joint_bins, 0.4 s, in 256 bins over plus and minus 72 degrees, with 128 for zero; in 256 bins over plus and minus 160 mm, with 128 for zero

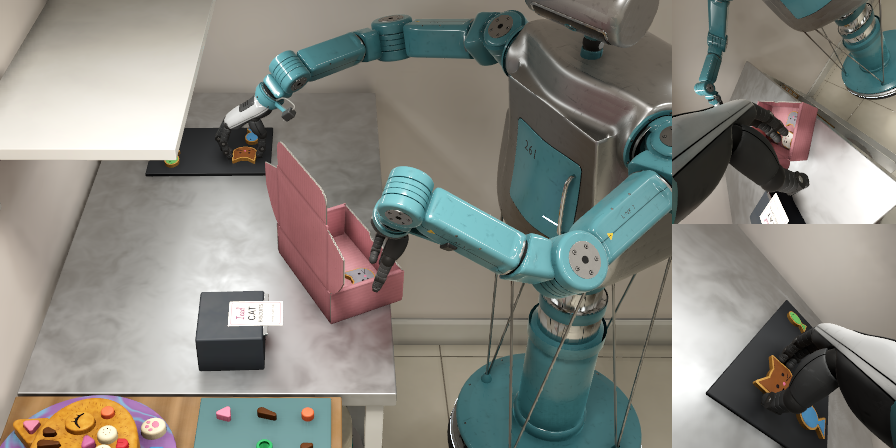R joints 58 64 -49 87 45 -67 47, 572 -489 903, -1 -4 -100, 90 -43 1, 49, tips 15 14 124, 21 78 125, 4 78 125. L joints 83 22 -42 68 88 -105 -85, 572 148 1047, 29 -3 -96, 51 85 13, 62, tips 15 -9 124, 21 -85 125, 4 -85 126. Torso joints 280. Base. Camera 1133 1158 2015, -34 -72 -60, -90 43 0

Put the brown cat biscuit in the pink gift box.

132 129 130 131 131 122 126 89 128 128 128 128 126 128 128 127 128 128 128 128 128 128 128 128 166 128 128 128 128 128 128 128 128 128 128 128 128 128
